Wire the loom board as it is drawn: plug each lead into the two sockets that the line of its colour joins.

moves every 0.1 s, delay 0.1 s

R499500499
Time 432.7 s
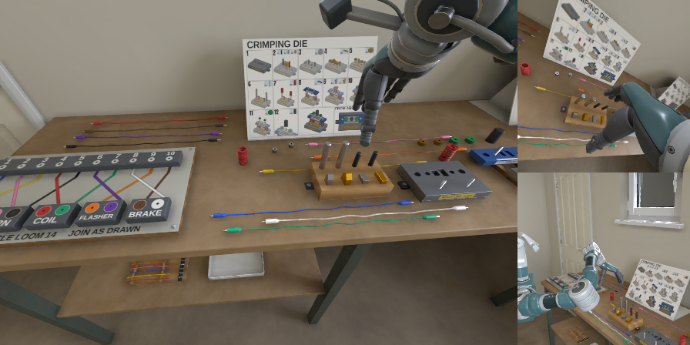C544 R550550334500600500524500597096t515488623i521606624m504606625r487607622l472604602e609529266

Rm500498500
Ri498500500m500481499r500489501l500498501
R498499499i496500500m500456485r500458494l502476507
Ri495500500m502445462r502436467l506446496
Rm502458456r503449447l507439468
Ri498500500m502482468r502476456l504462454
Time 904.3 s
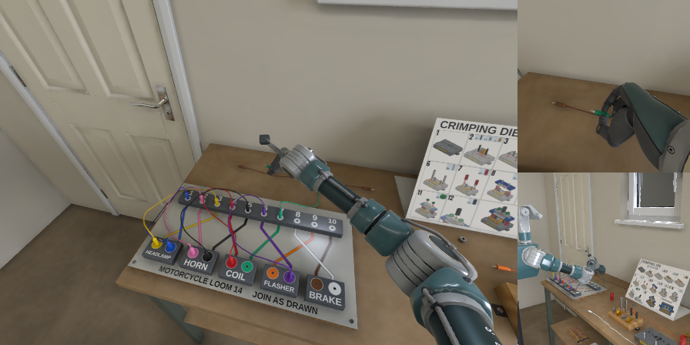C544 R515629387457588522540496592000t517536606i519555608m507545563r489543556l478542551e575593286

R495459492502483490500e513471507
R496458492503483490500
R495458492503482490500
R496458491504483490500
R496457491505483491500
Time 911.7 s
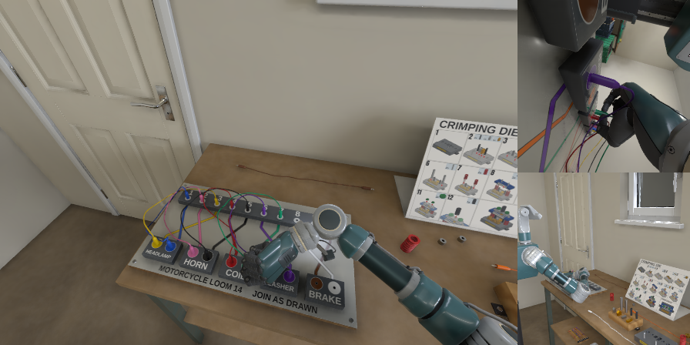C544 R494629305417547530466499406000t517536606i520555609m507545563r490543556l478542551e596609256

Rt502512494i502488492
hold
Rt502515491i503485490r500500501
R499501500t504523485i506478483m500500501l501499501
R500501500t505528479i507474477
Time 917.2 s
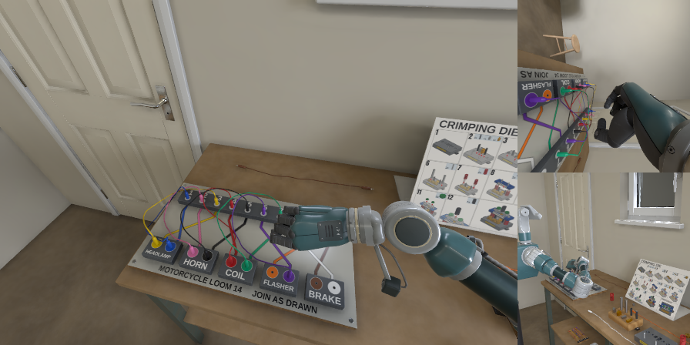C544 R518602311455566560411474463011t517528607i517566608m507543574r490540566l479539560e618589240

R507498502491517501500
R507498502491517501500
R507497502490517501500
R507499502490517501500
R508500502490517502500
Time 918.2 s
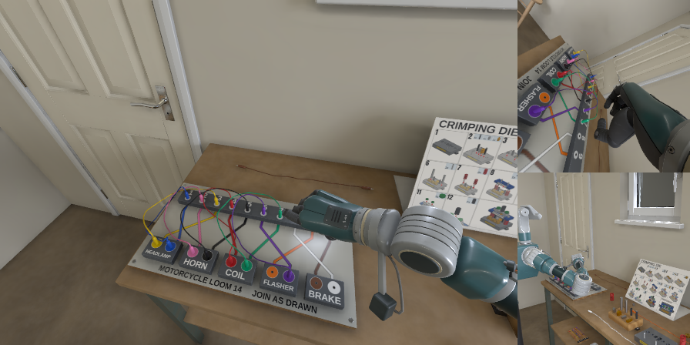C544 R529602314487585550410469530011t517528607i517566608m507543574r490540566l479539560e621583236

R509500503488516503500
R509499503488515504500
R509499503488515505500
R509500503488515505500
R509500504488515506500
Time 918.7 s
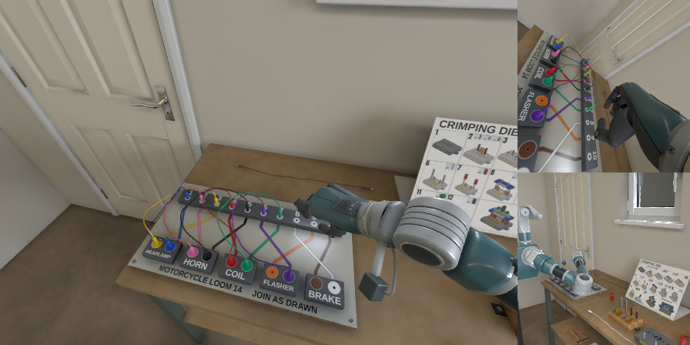C544 R534602315492594534425472559011t517528607i517566608m507543574r490540566l479539560e621584238

R509499504488514506500
R509500503488514507500
R509500503489514507500
R510500503489514508500
R510500503489514509500
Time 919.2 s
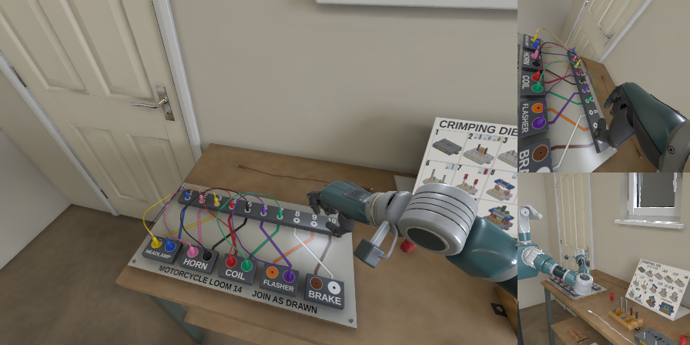C544 R540603317487598517446479581011t517528607i517566608m507543574r490540566l479539560e620584239

R509500503490514509500
R509500503491514510500
R509500502491514510500
R509501502491514511500
R509501502492514511500
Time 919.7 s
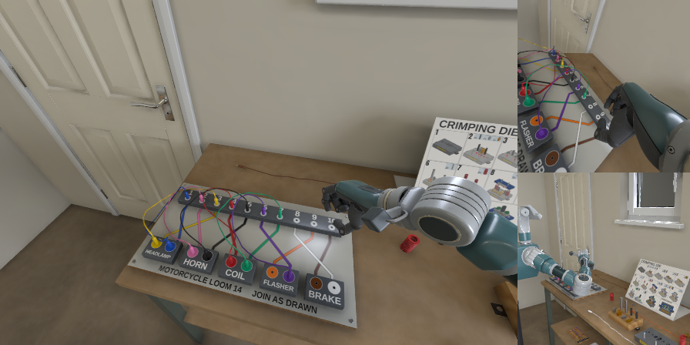C544 R544603318472596504471487595011t517528607i517566608m507543574r490540566l479539560e621584237

R509501502492514512500e505495487
R509500501493513512500
R509500501494513512500
R508501501495513511500
R506501501496511509500
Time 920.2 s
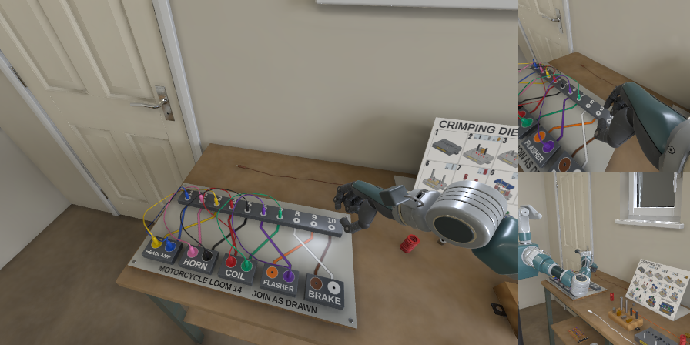C544 R549603319453588502497496600011t517528607i517566608m507543574r490540566l479539560e623582231

R504500500498507506500
R501500499499503503500
hold
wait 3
B498498500
B494491500
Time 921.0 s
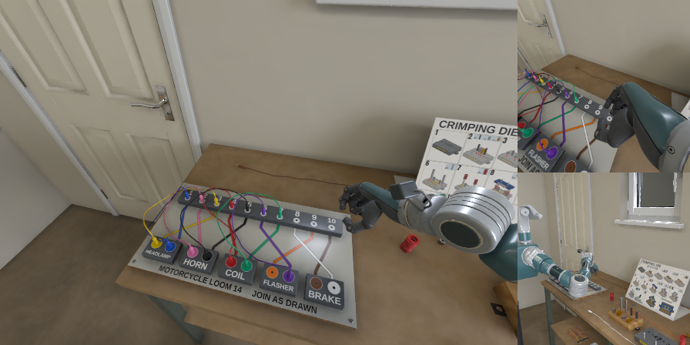C544 R551604319447585504506500600011t517528607i517566608m507543574r490540566l479539560e623582228

B486481500
R500499498 B479470500
B473462500
B469456500
B466453501
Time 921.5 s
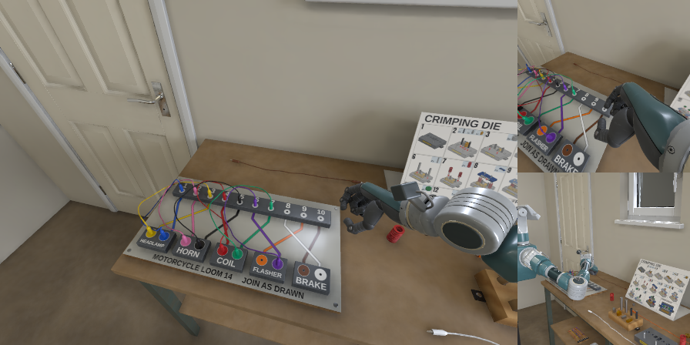C544 R551603318447585503506500600011t517528607i517566608m507543574r490540566l479539560e624581227

B466452501
B467453501
B470457500
B474463500
B480471500
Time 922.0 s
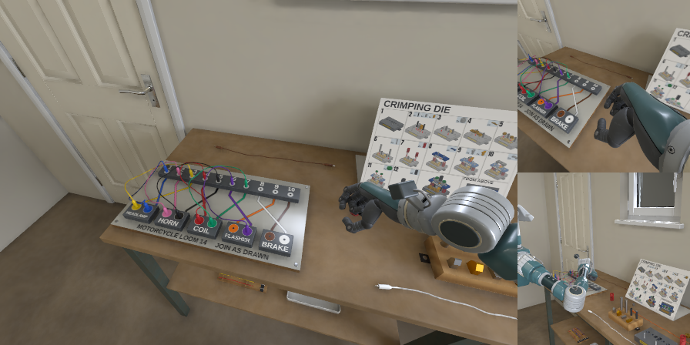C544 R550604319447585504506500600011t517528607i517566608m507543574r490540566l479539560e623582229

B486481500
B493491500
hold
hold
hold
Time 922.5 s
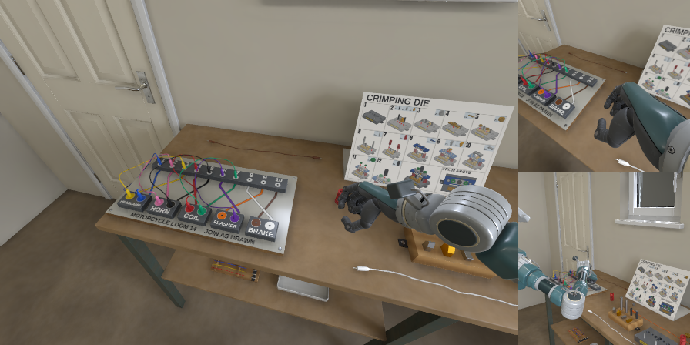C544 R550604320447585504506499600011t517528607i517566608m507543574r490540566l479539560e623582230

hold
hold
hold
hold
hold
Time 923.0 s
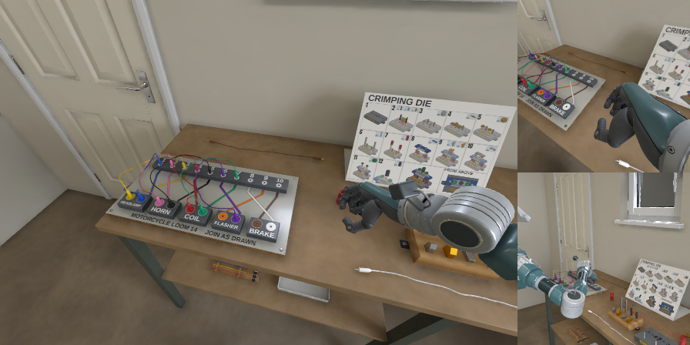C544 R550604319447585504506500600011t517528607i517566608m507543574r490540566l479539560e623582228

R508499494
R519499487
R532499479
R539501475
R544507473500501500500
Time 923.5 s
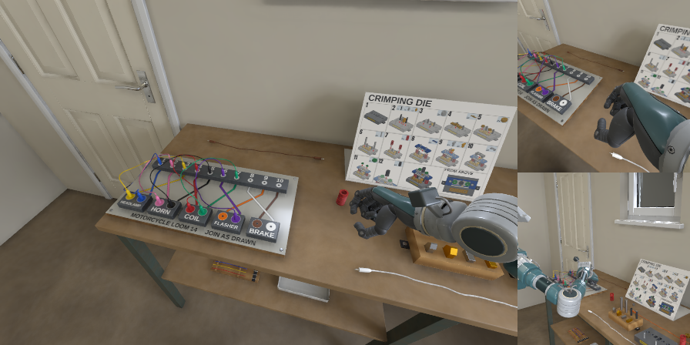C544 R558603315447585503506500600011t517528607i517566608m507543574r490540566l479539560e626575219

R543515474
R534530480500501499500
R522544488
R509551495
R502550498
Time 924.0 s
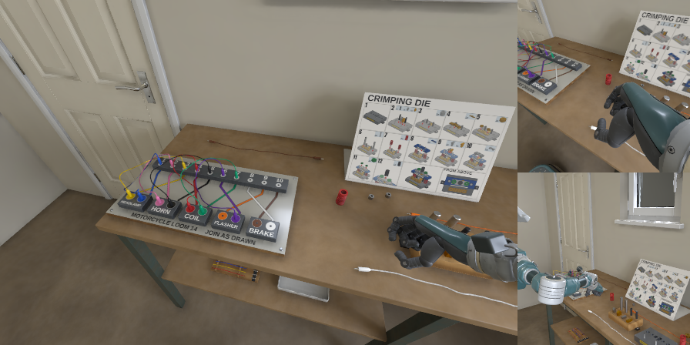C544 R577615304447585504507500600011t517528607i517566608m507543574r490540566l479539560e627556202

R499541499
R498530499
R498518500
R498511500
R498505500
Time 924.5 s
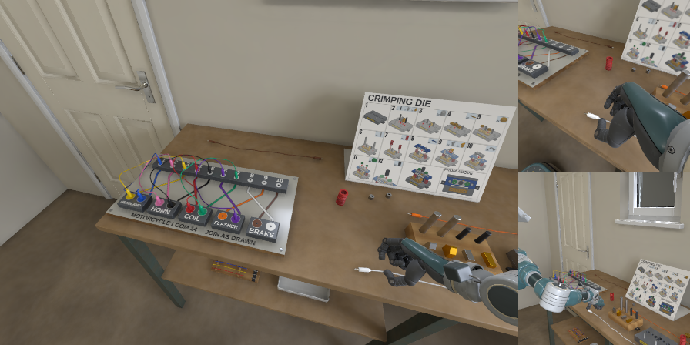C544 R578634303447585504507500600011t517528607i517566608m507543574r490540566l479539560e627565204

hold
hold
hold
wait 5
R492505502
R487512504
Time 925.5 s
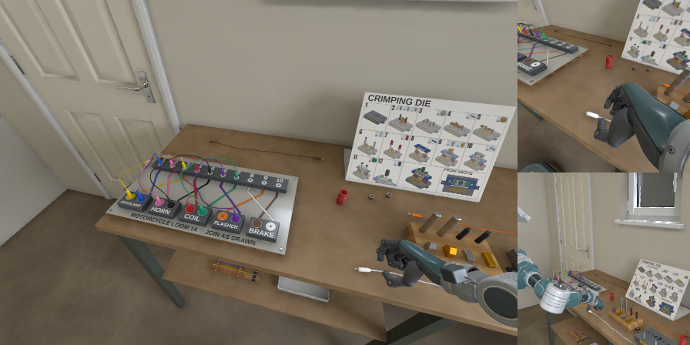C544 R578635303447585504507500600011t517528607i517566608m507543574r490540566l479539560e627566204

R483516505
R484517505500501500500
R488514503
R493511501
R497509500
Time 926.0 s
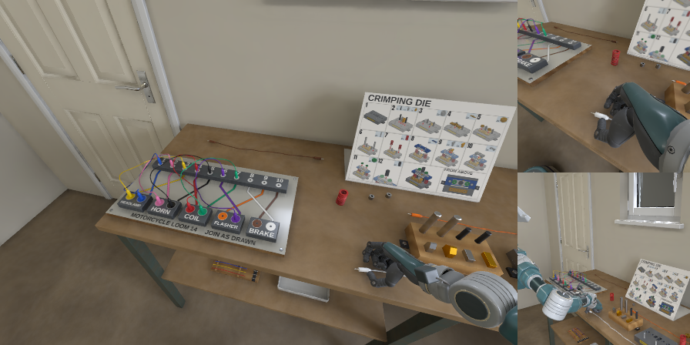C544 R571643306447585504507500600011t517528607i517566608m507543574r490540566l479539560e625575208

R498508500
R498505500500500500500
hold
hold
Rt500505500i501495500
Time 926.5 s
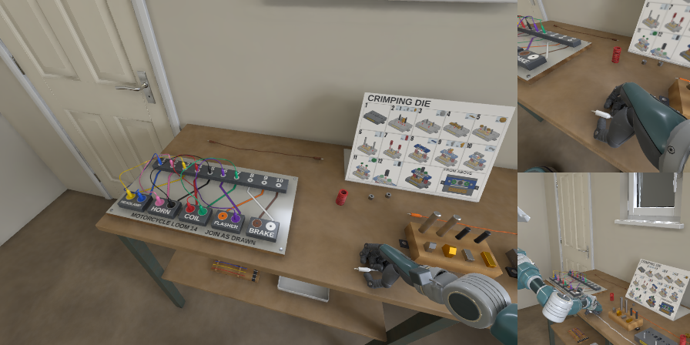C544 R571645306447585504508500600011t518528606i517566608m507543574r490540566l479539560e625577209

hold
hold
Ri500495500
hold
Rt499502500i500495500
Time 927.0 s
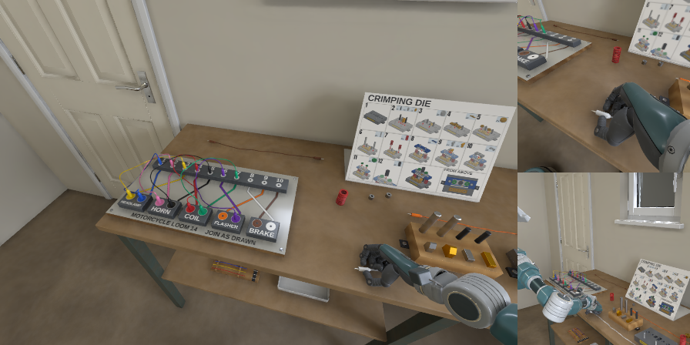C544 R571645306447585504508500600004t519533606i518560608m507543574r490540566l479539560e625577209

Rt499503500i501496500
Ri501496501
Ri500498501
Rt499503499i500496498m500501499r500500499l500500499
Rt500508496i501492495m500500497r500500497l500500497
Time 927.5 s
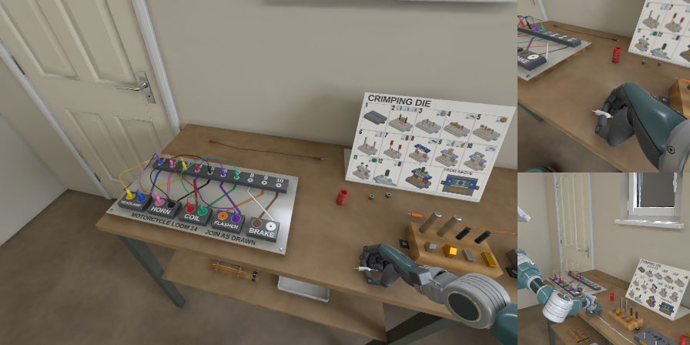C544 R571645306447585504508499600000t518534606i519556608m507543574r490540566l479539560e625577209

Rt500512494i502489493l501500497
Rm500500497r500500497
Rm500500497r500500497l501501497
R499500499m500500497
R499496498m500500497r500500497
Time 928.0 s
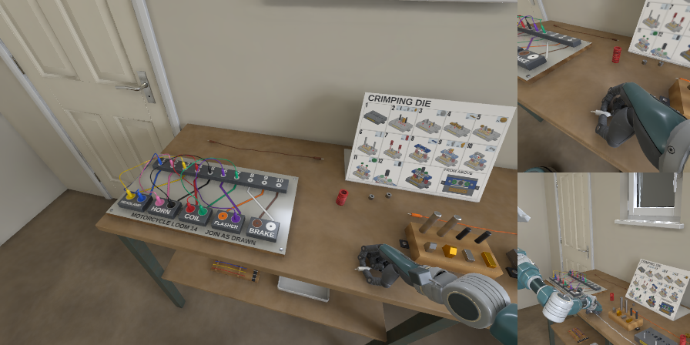C544 R571645306447585504508500600000t519535606i522555608m507543570r490540562l479539555e625577209

R498491498m500500497r500501497l500500498
R498485499t501510495i498491495m500500497l500500498
R498483499t502506497i498494497m500500497r500501497l500500498
R498483499t502505498i499495498m500500497l500501498
R498487499i501495497m500501498r500501498
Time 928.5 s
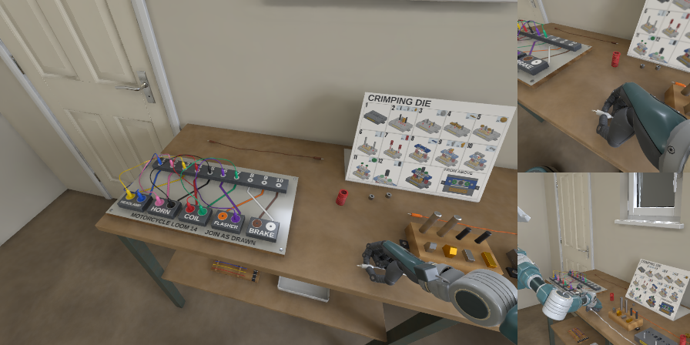C544 R571640306447585504508500600000t517536606i519555608m507543565r490541558l479540552e626574208

hold
R499498500m500501499r500501499l500501499
hold
hold
R498489499500497497500
R497478499500494494500
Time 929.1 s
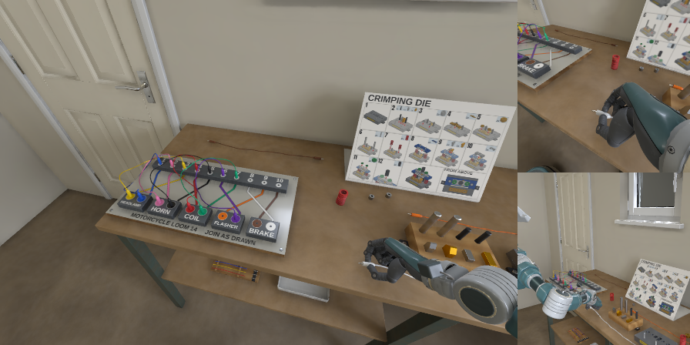C544 R571637306447585504508500600000t518536606i519555608m507545563r490542556l478542551e626572207

R496465500500491490500t500505497i501494496r499501500
R496457500500489488500i501495497
R496450500501487486500
R496448499501486486500t500507497i501493496
R495448499502486486500t500508496i502492495
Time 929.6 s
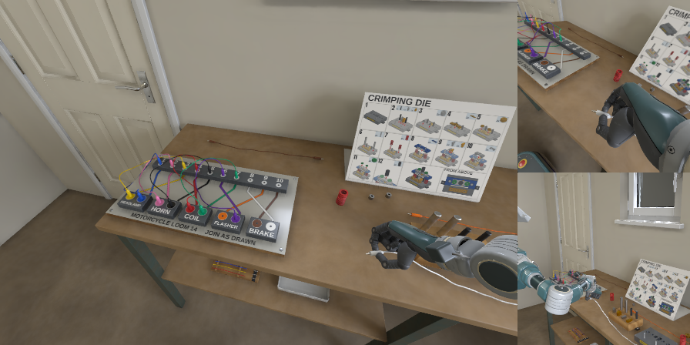C544 R571620306462593497492500600000t518535606i519555608m507545563r490543556l478542551e627568209

R496448499502486486500t500509496i502491495e502496516
R496448499503486486500t501510495i502490494e501498520
R496448499504486486500t501511494i501489493
R495449498505487487500
R496449498505487487500
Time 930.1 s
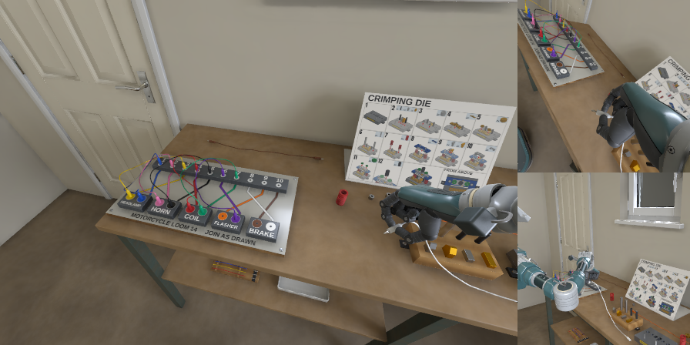C544 R571594306487599496467500594000t517536606i520555608m507545563r490543556l478542551e627568218

R496449497506486487500i499490494
R496449497507486487500t501510495i498492495
R496449497507486487500t502511494i499490494
R497449497508487488500t501507496i501493495
R497452497508487489500t501506497i500494496
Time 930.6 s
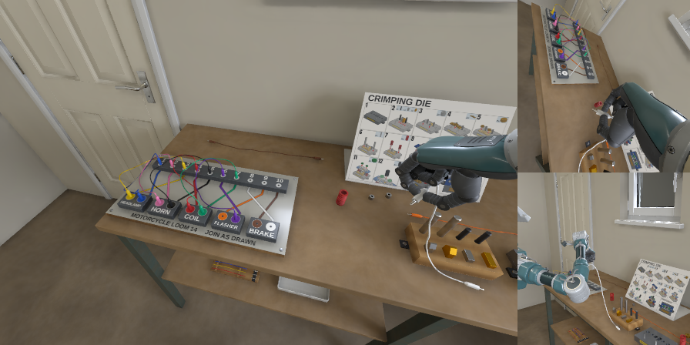C544 R570567306510599507445500584000t517536606i520554608m507545563r490543556l478542551e626565234

R497457497507488490500t501504498i499496497
R497466497505491493500
R498475498504495496500i501495497
R499481498502498498500
R499484499
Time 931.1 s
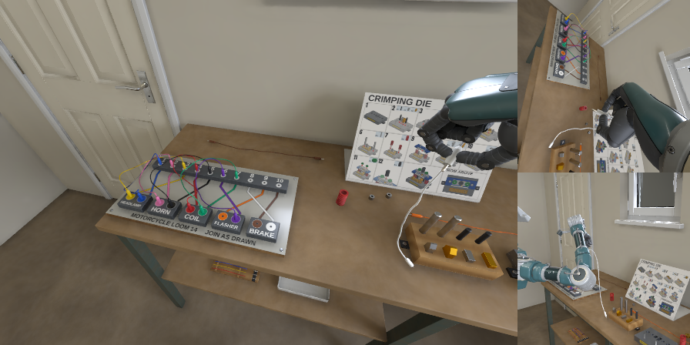C544 R570547305522595521431500573000t517536606i519555608m507545563r490543556l478542551e624557245

R498485500
R497485500
R498484499e500487499
R498484498e502484494
R499484498e500485497
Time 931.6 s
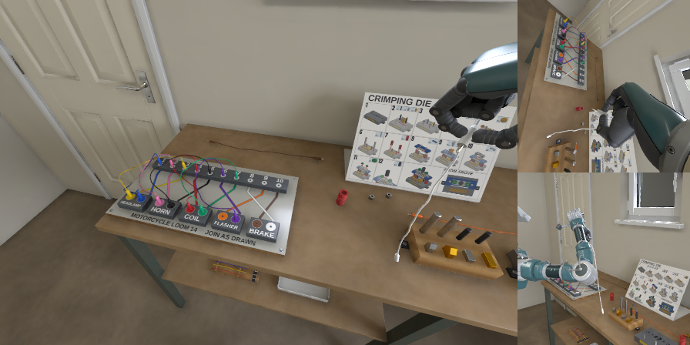C544 R570540305522595521431500572000t517536606i519555608m507545563r490543556l478542551e623552249

R499483499e498488502
R498476500e497481502
R498468500e496475502
R497458500e494467501
R497454503e491461500
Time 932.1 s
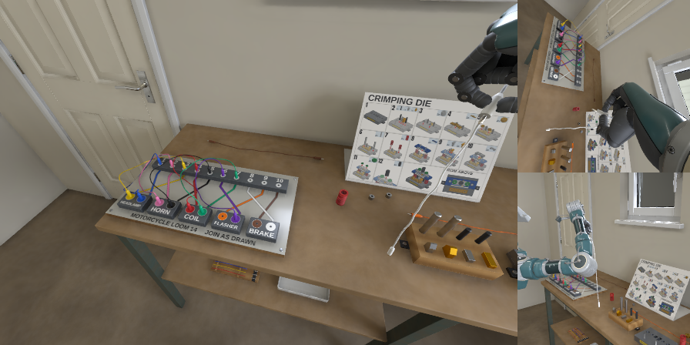C544 R570528305522595521431500572000t517536606i519555608m507545563r490543556l478542551e621542250

R495460512e488466506
R493472522t499505497i501493496
R491486530t500507497
R491494533t500505497
R491498533t500507497i502492495
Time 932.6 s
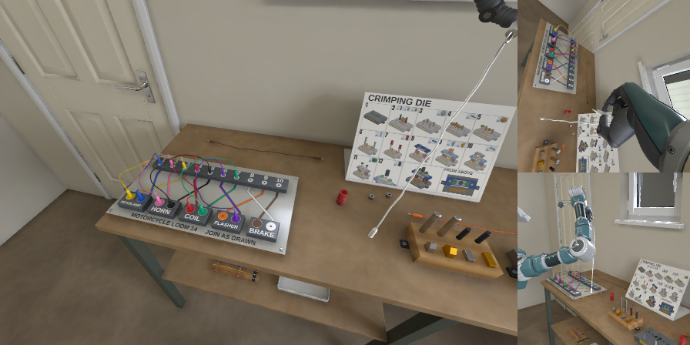C544 R568511314522595521431500572000t516536606i519555608m507545563r490543556l478542551e615527256

R491499533t500505497i501493496
R490499533t500505498i501494497
R490500533t500504498i501495497
R490499533t500506498i501494496
R490499533t501507497i502492495
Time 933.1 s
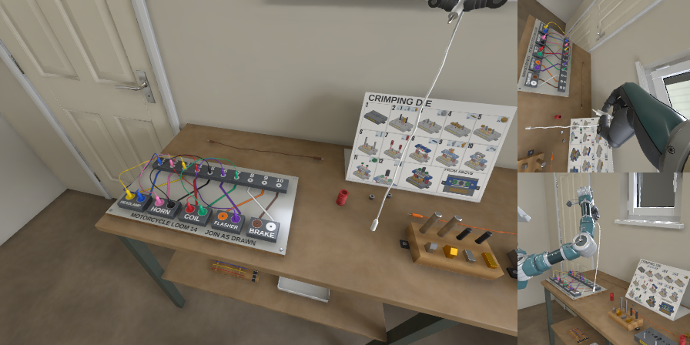C544 R564511331522595520431501572000t516535606i519555608m507545563r490543556l478542551e607525266

R491499529t500506498i501494496
R492499523t500507497i501492495
R495499513t500508496i501492495
Rt500504498i501495497
hold
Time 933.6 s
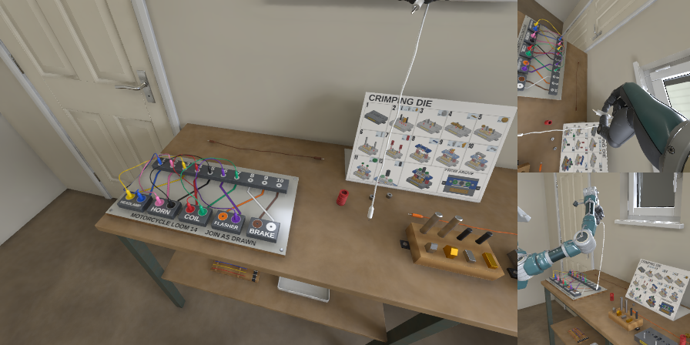C544 R561511345522595520431501572000t516536606i519555608m507545563r490543556l478542551e600522273

R499499498501500500500
B501501500
B505506500
R498500500 B515515500
B526526500
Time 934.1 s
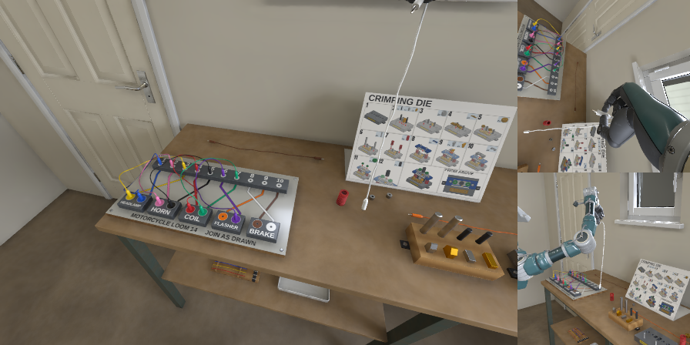C544 R561511345522595521431500572000t516535606i519555608m507545563r490543556l478542551e599523273

B536536501
B542542501
B543543501
R500499497 B540540501
B533534501
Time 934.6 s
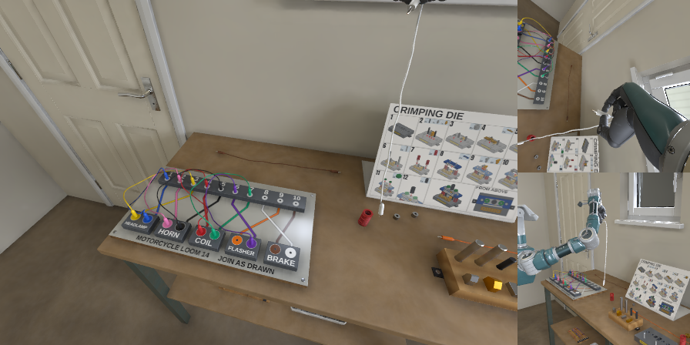C544 R561512346522595521431500572000t516535606i519555608m507545563r490543556l478542551e599523273

B524524500
B513513500
hold
hold
hold
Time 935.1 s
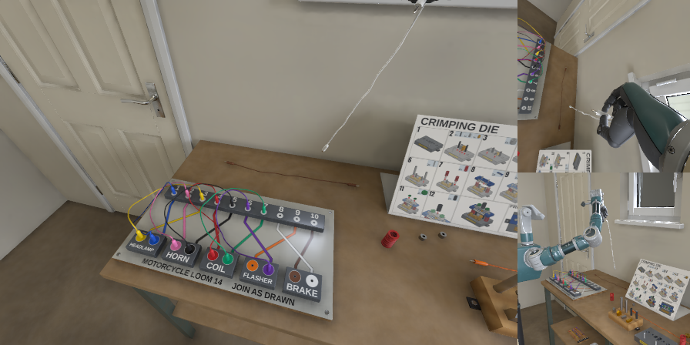C544 R562511344522595521431500572000t516535606i519555608m507545563r490543556l478542551e601523271

hold
hold
hold
hold
hold
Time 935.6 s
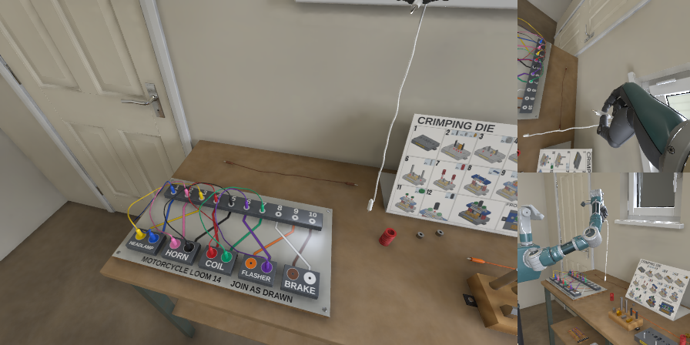C544 R561511345522595521431500572000t516535606i519555608m507545563r490543556l478542551e600523273

R499499498
hold
R492500504501498499500
R483500509502496498500
R471500517503493496500
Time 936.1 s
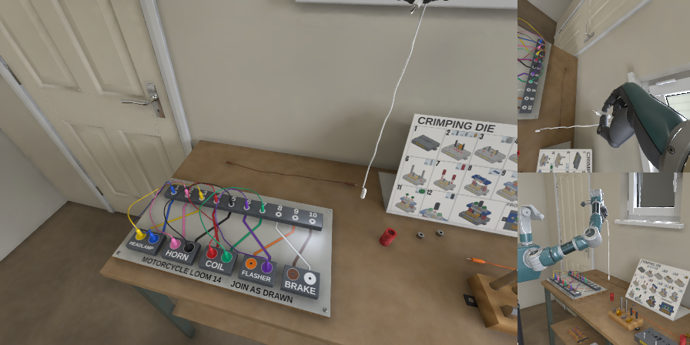C544 R561511345522595522430500572000t516535606i519555608m507545563r490543556l478542551e599523273

R461500524505490495500
R455501529507488495500
R453502531508487495500i501494496
R453505532508486495500t501506497i502493495
R453509532508486495500t501507497i502492495e469502519
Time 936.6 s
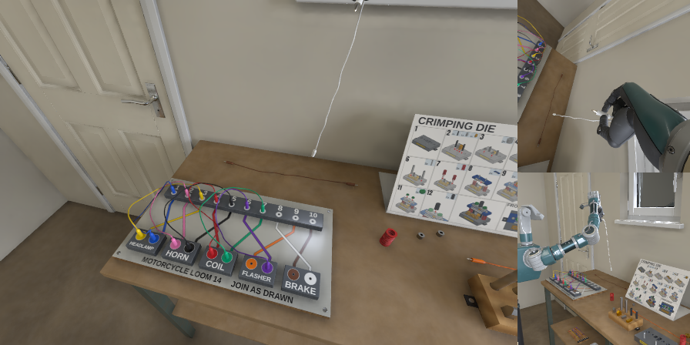C544 R543512359524591534419500558000t516535606i519555608m507545563r490543556l478542551e587521282

R453513531508486495500t501509496i502491494e471505517
R454516530509486496500t501510495i501490494e472508517
R455519530509486497500t501511494i501489493e472512516
R457522530509487497500
R459524529510486497500
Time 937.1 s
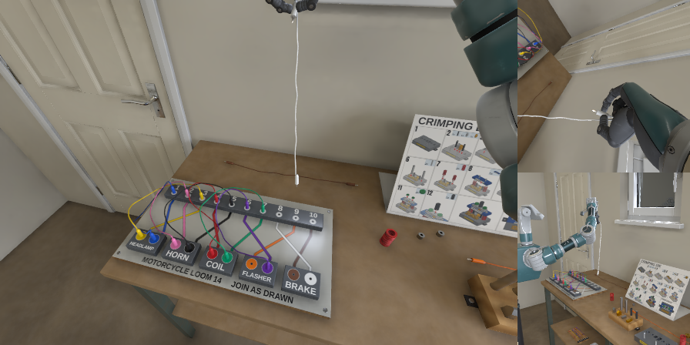C544 R519519376520583552407500536000t516536606i520554608m507545563r490543556l478542551e572524291

R462527526510485498500
R479532514508489499500
R503539497504494499500
R527537481
R540530472t501507497i502492495e553529485
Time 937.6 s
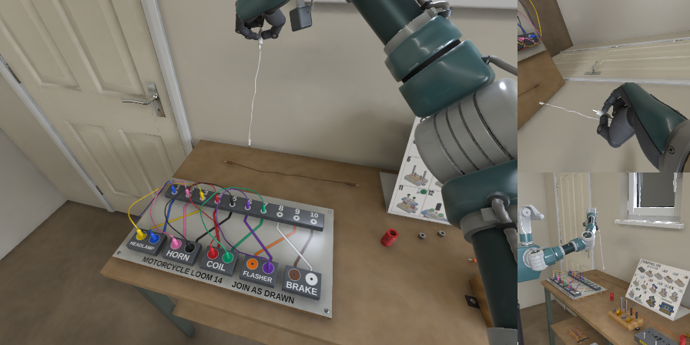C544 R507534386511575566401500517000t516536606i519554608m507545563r490543556l478542551e569536296

R545521468t501508496i502491494e553523479
R545515467500500500500t501509495i502490493e549520476
R545514467t501510495i501489493e545520473
R545515468e543520469
R545520468500498500500e541523467
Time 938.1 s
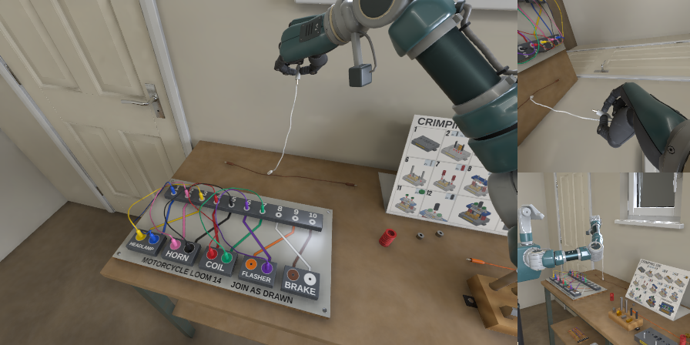C544 R528546371511574567401500516000t516536606i520554608m507545563r490543556l478542551e594549286

R543523469502495500500i500490493
R541528470504493499500
R540534472504492499500
R538535473504492499500
R537536474504492500500t502509495e526523450
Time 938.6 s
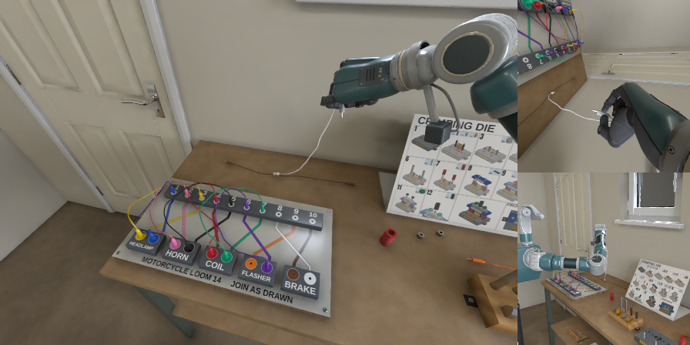C544 R550558356505570571400500507000t515536606i519554608m507545563r490543556l478542551e613562266

R534539476505492500500t502508496i502491494
R531544479505492500500t501504498i501494496r500501499
R525550483504491499500i501495497
R518553488504491500500
R504554492505491500500
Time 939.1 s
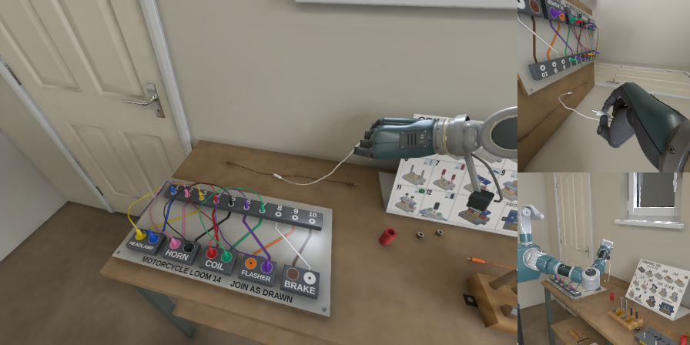C544 R567580345494564576400500492000t516535606i519554608m507545563r490543556l478542550e622574242

R487551494506491500500e497521487
R469540497506490500500e493520500
R454525500505491501500e489520512
R444515502505491501500e486520520
R442511502505492501500e485518523
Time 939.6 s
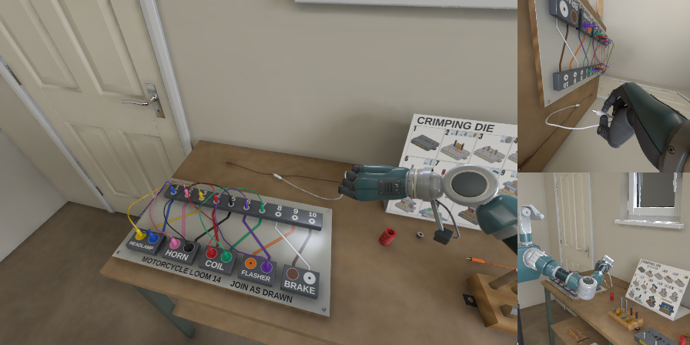C544 R558602342480557580403500476000t516535606i519554608m507545563r490544556l478542550e620585238

R442510502504492501500e483518524
R443510502504492502500e480518525
R444512502504492502500
R446516502504492501500
R459521502504494501500
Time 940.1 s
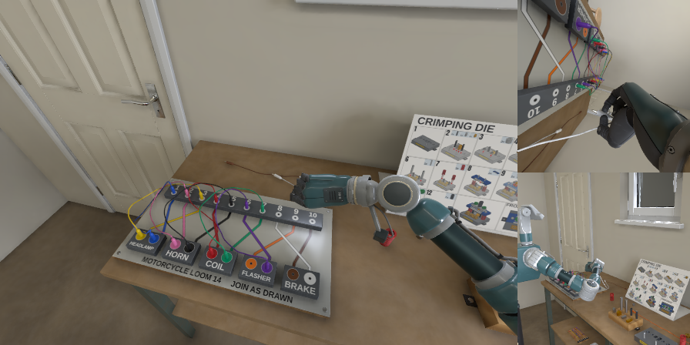C544 R529608344467550580407500462000t516535606i519554608m507545563r490544556l478542550e611594251

R477528501
R493528499i501494496
R498519499i501495496
R500511499
R499508499
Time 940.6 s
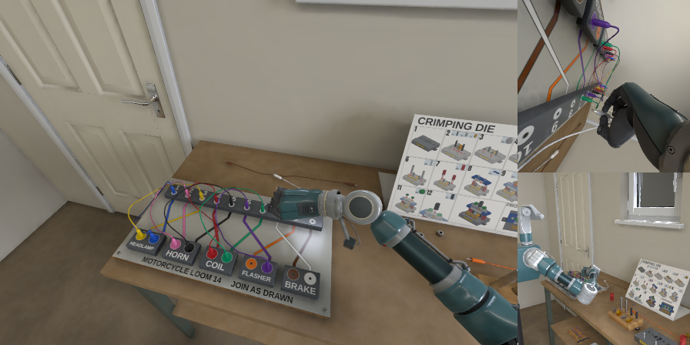C544 R517620344462547580410500457000t516535606i519554608m507545563r490544556l478542550e604602253

R499505499t501504499
hold
R499500500
hold
hold
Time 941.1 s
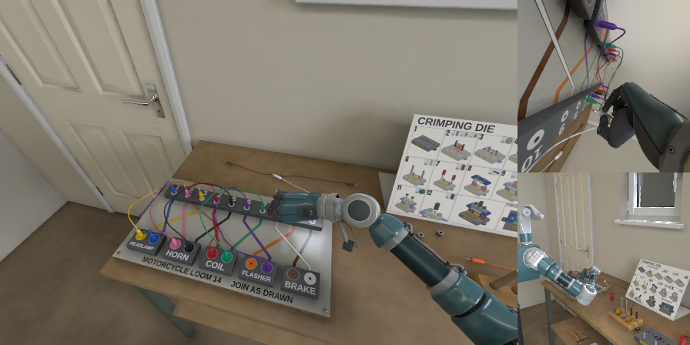C544 R517622344462547580410500457000t516535606i519555608m507545563r490544556l478542550e604604253

hold
hold
hold
R499499498
hold
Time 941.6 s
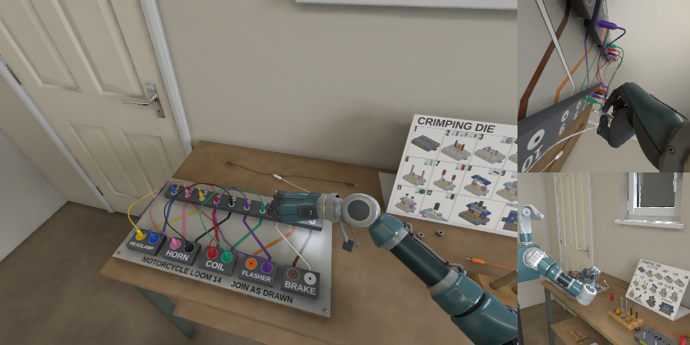C544 R517622344462547580410500457000t516535606i519555608m507545563r490544556l478542550e603604253

hold
hold
hold
hold
hold
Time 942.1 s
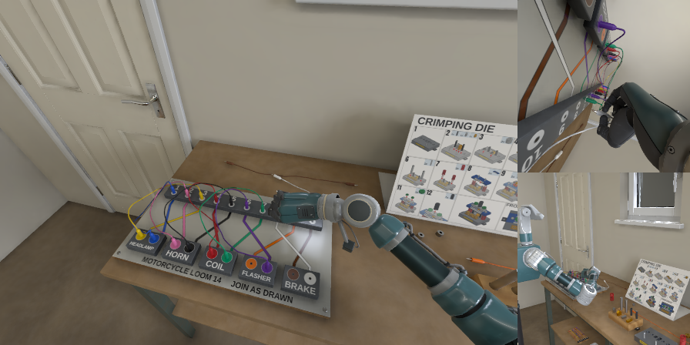C544 R517622344462547580410500457000t516535606i519555608m507545563r490544556l478542550e604603252

hold
hold
hold
hold
hold
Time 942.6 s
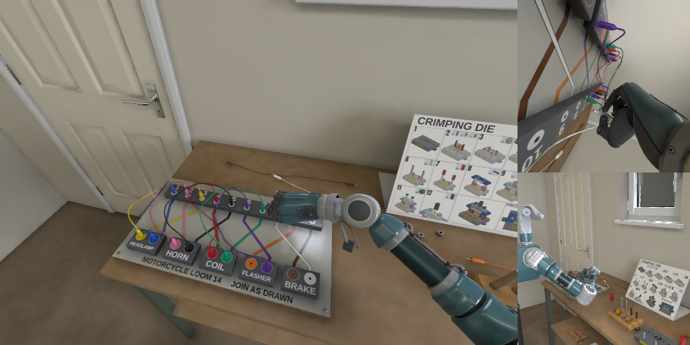C544 R517622344462547580410500457000t516535606i519555608m507545563r490544556l478542550e604603252

hold
hold
hold
hold
hold
